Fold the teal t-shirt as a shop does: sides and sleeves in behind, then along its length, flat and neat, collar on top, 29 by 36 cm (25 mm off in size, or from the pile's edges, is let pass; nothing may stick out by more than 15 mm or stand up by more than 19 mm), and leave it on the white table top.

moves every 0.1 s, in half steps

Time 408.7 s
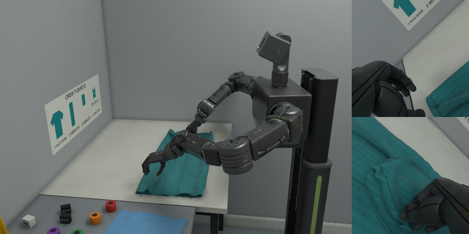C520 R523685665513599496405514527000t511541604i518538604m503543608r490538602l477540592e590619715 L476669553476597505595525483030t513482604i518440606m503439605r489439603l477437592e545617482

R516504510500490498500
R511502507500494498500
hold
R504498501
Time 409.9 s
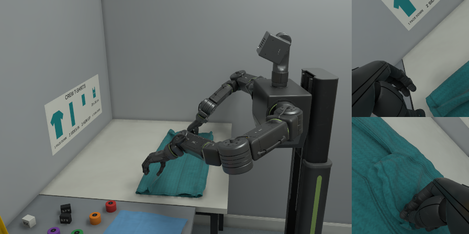C520 R525686667515599497404515523000t511542603i519541605m503545607r489543602l476544592e592618715 L476669553476597505595525483030t513482604i518440606m503439605r489439603l477437592e545617482

Rt502480501i500514501m501512498r500513500l500513500
Rt502484501m500508499l501506499
Rt500492500i499505500m500503499l501504500
hold
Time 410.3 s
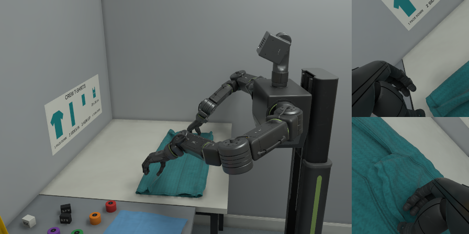C520 R525686667515599497404515523020t513523604i519555606m503556605r489556602l476556592e592618715 L476669553476597505595525483030t513482604i518440606m503439605r489439603l477437592e545617482

hold
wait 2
R502496499
R502490499
R504482499
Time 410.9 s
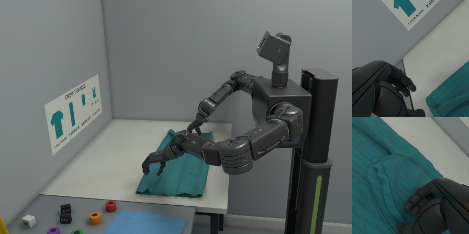C520 R525685667515599497404515523021t513523604i517556605m503556605r489556602l477558592e592617715 L476669553476597505595525483030t513482604i518440606m503439605r489439603l477437592e545617482

R506474499
R508464500
R507454504
R509446506
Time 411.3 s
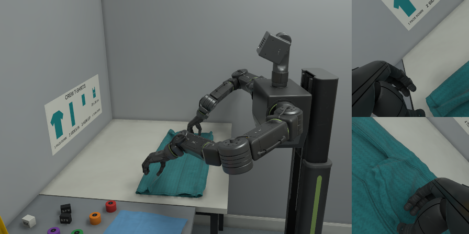C520 R526679667514599497404515523021t513523604i517556605m503556605r489556602l477558592e594616716 L476669553476597505595525483030t513482604i518440606m503439605r489439603l477437592e545617482

R508442508
R509444513
R509450514
R507460512
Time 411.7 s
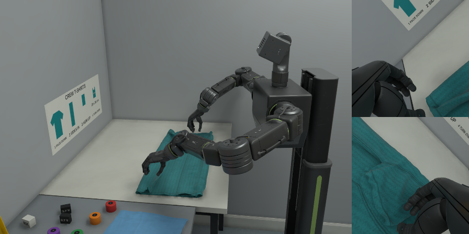C520 R527671669514599497404515523021t513523604i517556605m503556605r489556602l477558592e598612716 L476669553476597505595525483030t513482604i518440606m503439605r489439603l477437592e545617482

R504472509
R503484505
hold
hold
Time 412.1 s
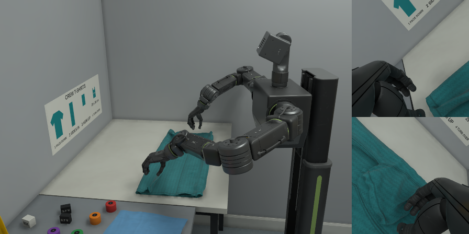C520 R527668670515599497404515523021t513523604i517556605m503556605r489556602l477558592e600611716 L476669553476597505595525483030t513482604i518440606m503439605r489439603l477437592e545617482

hold
R496498507
R490498516
R480498530500498500500
R472500541
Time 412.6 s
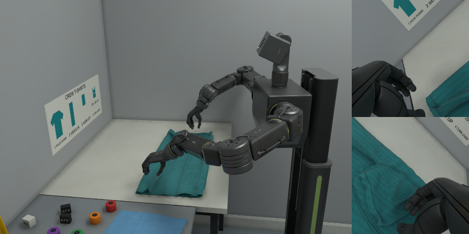C520 R525668672515599497404515523021t513523604i517556605m503556605r489556602l477558592e600611716 L476669553476597505595525483030t513482604i518440606m503439605r489439603l477437592e545617482

R463502551500496500500
R455502559500496500500
R452502564500494502500
R449504566
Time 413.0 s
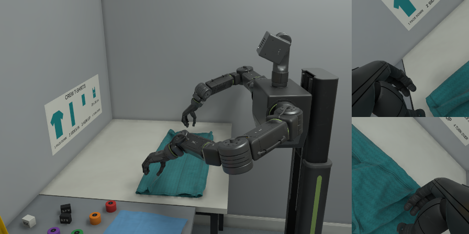C520 R520669680515599497404516521021t513523604i517556605m503556605r489556602l477558592e599611716 L476669553476597505595525483030t513482604i518440606m503439605r489439603l477437592e545617482

R450506564501494502500
R448508562
R449512560
R449518558
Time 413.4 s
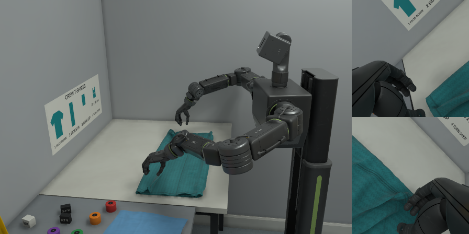C520 R510670691515599497403515518021t513523604i517556605m503556605r489556602l477558592e596613716 L476669553476597505595525483030t513482604i518440606m503439605r489439603l477437592e545617482

R454524553
R458526545
R469524536
R475518525
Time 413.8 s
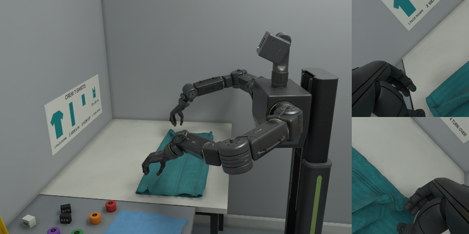C520 R502674699515599497403515518021t513523604i517556605m503556605r489556602l477558592e591616715 L476669553476597505595525483030t513482604i518440606m503439605r489439603l477437592e545617482

R486512515
hold
hold
hold
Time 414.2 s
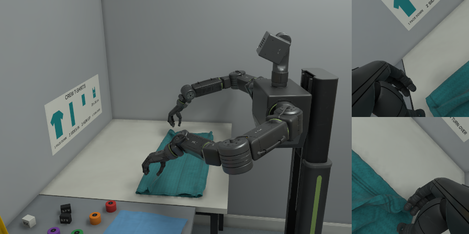C520 R500676701514599497403515518021t513523604i517556605m503556605r489556602l477558592e589617715 L476669553476597505595525483030t513482604i518440606m503439605r489439603l477437592e545617482

R502498500500500500500
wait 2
R501500496
R500502492
R500506490
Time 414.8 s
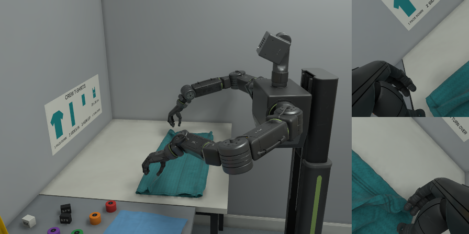C520 R500676701515599497403515518021t513523604i517556605m503556605r489556602l477558592e589617715 L476669553476597505595525483030t513482604i518440606m503439605r489439603l477437592e545617482

R501510488
R501514488
R499516487
R498518489
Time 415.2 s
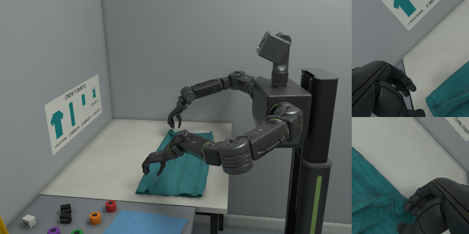C520 R500679699515599497403515518021t513523604i517556605m503556605r489556602l477558592e588618715 L476669553476597505595525483030t513482604i518440606m503439605r489439603l477437592e545617482

R498518493
R499520496e492502498
R500520500e492502498
R499520504e490504498
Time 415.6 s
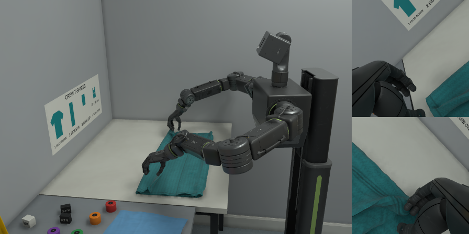C520 R499681698515599497403515518021t513523604i517556605m503556605r489556602l477558592e587618714 L476669553476597505595525483030t513482604i518440606m503439605r489439603l477437592e545617482

R496520507e490506498
R494518509e488506497
R493514511
R493512513
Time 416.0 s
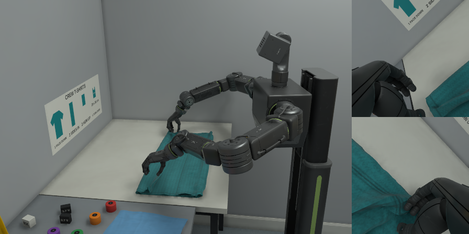C520 R498685700515599497403515518021t513523604i517556605m503556605r489556602l477558592e586619714 L476669553476597505595525483030t513482604i518440606m503439605r489439603l477437592e545617482

R492510515
R492508515
R492506517
R492504517
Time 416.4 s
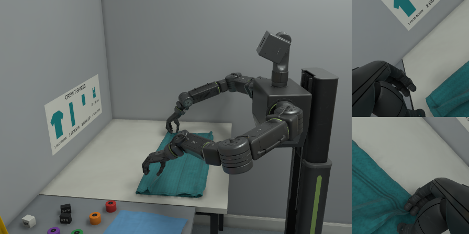C520 R497687702515599497403515518021t513523604i517556605m503556605r489556602l477558592e585620714 L476669553476597505595525483030t513482604i518440606m503439605r489439603l477437592e545617482

R492502515
R493500513
R494498509
R497498505
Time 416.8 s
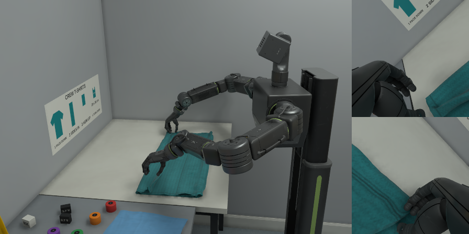C520 R495687705515599497403515518021t513523604i517556605m503556605r489556602l477558592e584620713 L476669553476597505595525483030t513482604i518440606m503439605r489439603l477437592e545617482

R500498502
hold
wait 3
R498500500
R496500501
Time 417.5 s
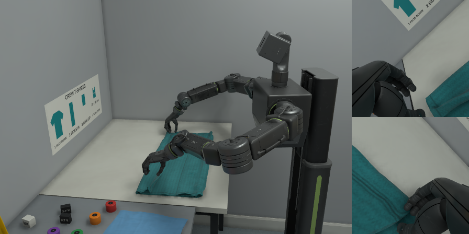C520 R495687705515599497403515518021t513523604i517556605m503556605r489556602l477558592e583620713 L476669553476597505595525483030t513482604i518440606m503439605r489439603l477437592e545617482

R491502502
R491500502
R491502502
R491500502
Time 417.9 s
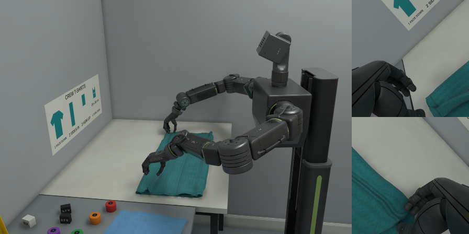C520 R493688706515599497403515518021t513523604i517556605m503556605r489556602l477558592e582621713 L476669553476597505595525483030t513482604i518440606m503439605r489439603l477437592e545617482

R494496501
R498488500
R500476498
R507464498
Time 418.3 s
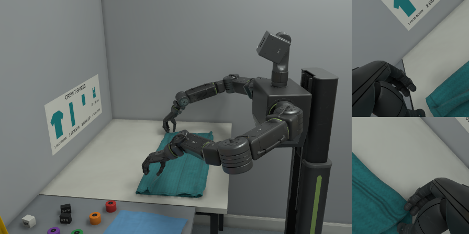C520 R492686706515599497403515518021t513523604i517556605m503556605r489556602l477558592e581621713 L476669553476597505595525483030t513482604i518440606m503439605r489439603l477437592e545617482

R526448494
R550440487
R572448482499500498500
R588466478499500494500
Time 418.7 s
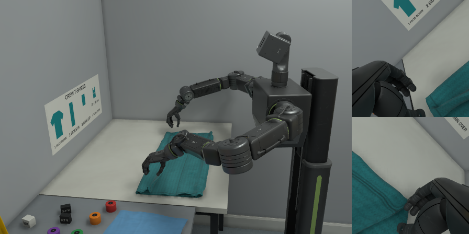C520 R500678704515599497403515518021t513523604i517556605m503556605r489556602l477558592e588617715 L476669553476597505595525483030t513482604i518440606m503439605r489439603l477437592e545617482

R598484478498500491500
R603492475498500489500
R607496474497500489500
R611496473497500489500
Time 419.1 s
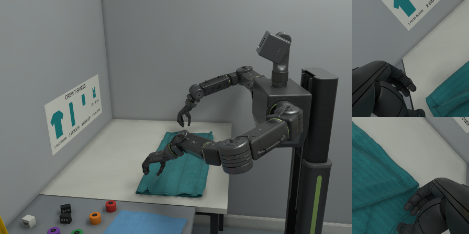C520 R514677702519598497404519518021t513523604i517556605m503556605r489556602l477558592e600611716 L476669553476597505595525483030t513482604i518440606m503439605r489439603l477437592e545617482

R613498474497500489500e579466496
R613498476497500489500e582464491
R611500475497500489500e577464488
R611504475498500489500e578462484
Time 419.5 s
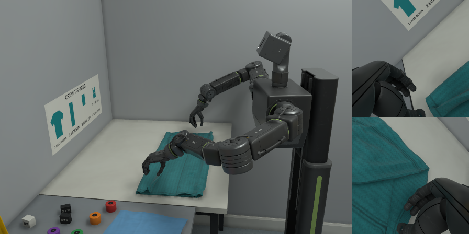C520 R534676698525597495405525518021t513523604i517556605m503556605r489556602l477558592e613605716 L476669553476597505595525483030t513482604i518440606m503439605r489439603l477437592e545617482

R609508473498500491500
R603512475498500491500
R576510481
R544506488
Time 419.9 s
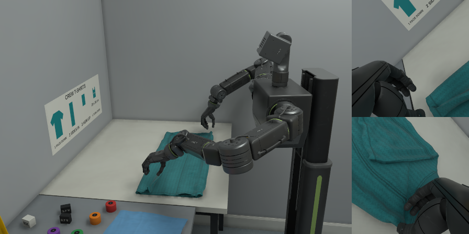C520 R548678695528596495406529518021t513523604i517556605m503556605r489556602l477558592e624599713 L476669553476597505595525483030t513482604i518440606m503439605r489439603l477437592e545617482

hold
hold
hold
hold
R502502499
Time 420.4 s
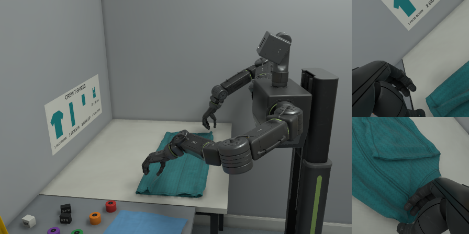C520 R550678695529596495406530518021t513523604i517556605m503556605r489556602l477558592e625598712 L476669553476597505595525483030t513482604i518440606m503439605r489439603l477437592e545617482

R502504499
R500508498
R501510496
R503512497
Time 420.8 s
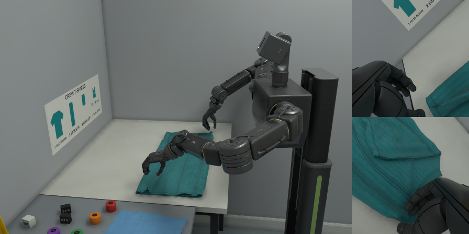C520 R550679695529596495406530518021t513523604i517556605m503556605r489556602l477558592e624598712 L476669553476597505595525483030t513482604i518440606m503439605r489439603l477437592e545617482

R503514497
R505516497
R505516497
R507516498
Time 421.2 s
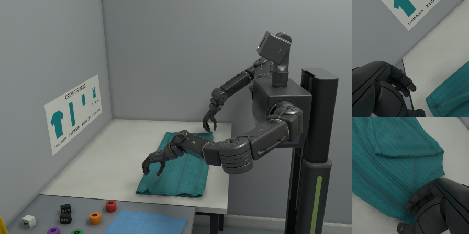C520 R550682694529596495406530518021t513523604i517556605m503556605r489556602l477558592e624599713 L476669553476597505595525483030t513482604i518440606m503439605r489439603l477437592e545617482

R509516498
R511516498
R513514499
R515514497
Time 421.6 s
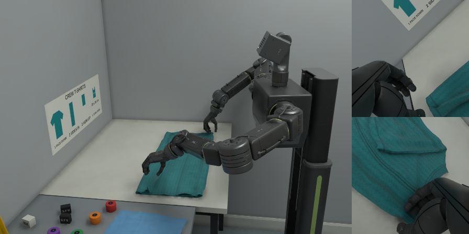C520 R551685694529596495406530518021t513523604i517556605m503556605r489556602l477558592e623599713 L476669553476597505595525483030t513482604i518440606m503439605r489439603l477437592e545617482

R517512498
R517510498
R517508498
R517506496
